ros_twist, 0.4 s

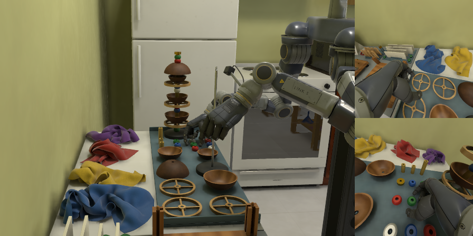R 500 -208 25, 13 40 -91, 95 -30 0, 27, tips 15 17 124, 15 76 125, 6 44 75, -10 40 67, -22 39 60. L 531 292 226, 23 -32 -92, -81 -59 0, 29, tips 15 -16 125, 15 -78 125, 7 -43 75, -10 -40 66, -21 -39 60. Base. Camera 747 1347 601, -11 -95 -28, -99 11 1

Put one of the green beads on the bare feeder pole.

right_twist: {linear: {x: 0.000, y: 0.000, z: 0.000}, angular: {x: 0.00, y: 0.00, z: 0.00}}
right_gripper: {position: 0.017}
right_thumb: {thumb_x: 0.001, thumb_y: 0.020, thumb_z: -0.001}
right_index: {index_x: 0.001, index_y: -0.017, index_z: 0.000}
right_middle: {middle_x: 0.000, middle_y: 0.000, middle_z: 0.000}
right_ring: {ring_x: 0.000, ring_y: 0.000, ring_z: 0.000}
right_little: {little_x: 0.000, little_y: 0.000, little_z: 0.000}
left_twist: {linear: {x: 0.000, y: 0.000, z: 0.000}, angular: {x: 0.00, y: 0.00, z: 0.00}}
left_gripper: {position: 0.029}
left_thumb: {thumb_x: 0.000, thumb_y: 0.000, thumb_z: 0.000}
left_index: {index_x: 0.000, index_y: 0.000, index_z: 0.000}
left_middle: {middle_x: 0.000, middle_y: 0.000, middle_z: 0.000}
left_ring: {ring_x: 0.000, ring_y: 0.000, ring_z: 0.000}
left_little: {little_x: 0.000, little_y: 0.000, little_z: 0.000}
cmd_vel: {linear: {x: 0.000, y: 0.000}, angular: {z: 0.000}}
